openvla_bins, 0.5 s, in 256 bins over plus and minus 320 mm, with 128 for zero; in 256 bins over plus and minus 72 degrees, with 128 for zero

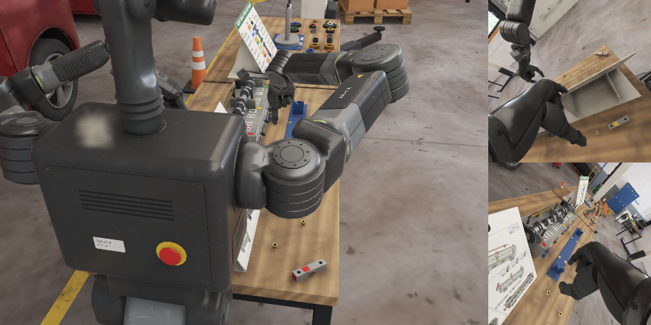R 90 -138 1324, 2 81 59, 5 -59 81, 26, tips 15 19 124, 15 75 125, 6 43 74, -10 41 66, -22 39 59. L -196 -107 1174, -2 83 55, -100 -4 2, 72, tips 15 12 123, 15 -106 124, 6 -44 74, -10 -40 66, -21 -39 59. Base. Camera 860, -1 -84 -55

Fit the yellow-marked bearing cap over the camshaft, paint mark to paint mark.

128 128 128 128 128 128 69 128 128 128 128 128 128 128 128 128 128 128 128 128 128 128 120 142 124 129 157 148 190 128 128 128 128 128 128 128 128 128 128 128 128 128 128 128 128 128 128
